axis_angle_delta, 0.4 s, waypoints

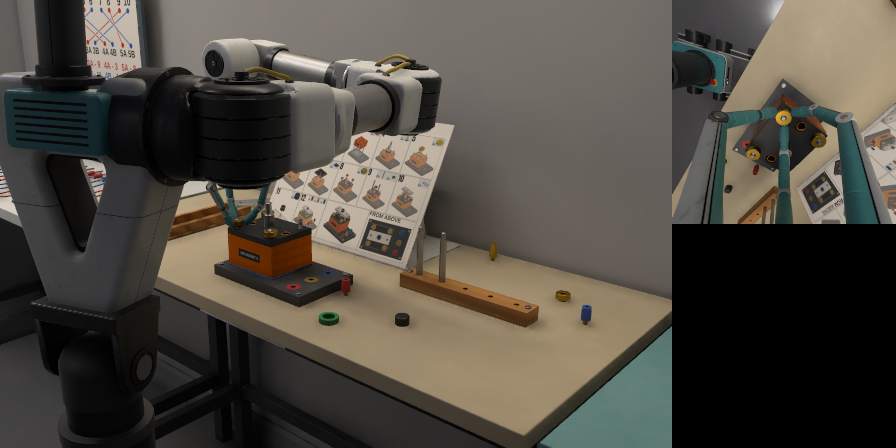R 495 74 113, 0 0 -100, 97 -24 0, 24, tips 0 -18 198, 16 10 199, -15 9 198. Base. Camera -668 -609 532, 88 36 -31, 38 -92 -1

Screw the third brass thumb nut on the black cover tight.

position: 0.0 0.0 -0.2; rotation: 0.00 0.00 1.00 38.6; gripper: 2.2; thumb: 0.0 -0.3 0.1; index: -0.3 -0.2 0.1; middle: 0.2 -0.2 0.1
base: 0.0 0.0 0.0
